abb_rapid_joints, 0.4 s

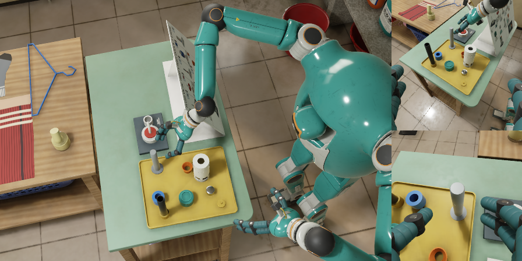R joints 102 64 -106 109 -136 54 4, 595 -219 170, 69 -4 -72, -6 -100 1, 61, tips 0 -39 145, 12 38 147, -12 38 147. L joints 52 64 -3 107 -72 82 -115, 464 190 384, 26 -77 -59, -95 -30 -4, 126, tips 0 75 145, 12 -74 147, -12 -74 147. Torso joints 479. Base. Camera 775 521 1660, -18 -44 -88, -90 44 -3
T_ROB_R: MoveAbsJ [102.1,63.7,-105.6,109.0,-135.5,53.7,4.3], vmax, fine, tool0;
T_ROB_R: g_MoveTo 60.5;
T_ROB_R: Set_thumb [0.0,-39.4,145.3];
T_ROB_R: Set_index [11.5,38.0,146.8];
T_ROB_R: Set_middle [-11.5,38.4,147.0];
T_ROB_L: MoveAbsJ [52.2,63.6,-3.5,107.3,-72.3,81.7,-114.9], vmax, fine, tool0;
T_ROB_L: g_MoveTo 126.1;
T_ROB_L: Set_thumb [0.0,75.1,145.4];
T_ROB_L: Set_index [11.5,-74.1,146.5];
T_ROB_L: Set_middle [-11.5,-74.1,146.5];
Set_torso [478.6];
Set_base [0.0,0.0,0.0];

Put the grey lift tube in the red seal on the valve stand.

T_ROB_R: MoveAbsJ [98.3,59.6,-105.4,100.7,-136.9,49.7,3.1], vmax, fine, tool0;
T_ROB_R: g_MoveTo 44.7;
T_ROB_R: Set_thumb [0.0,-30.4,145.4];
T_ROB_R: Set_index [11.5,28.7,146.9];
T_ROB_R: Set_middle [-11.5,28.6,147.1];
T_ROB_L: MoveAbsJ [52.2,63.7,-3.5,107.4,-72.3,81.7,-114.9], vmax, fine, tool0;
Set_base [0.0,0.1,0.0];
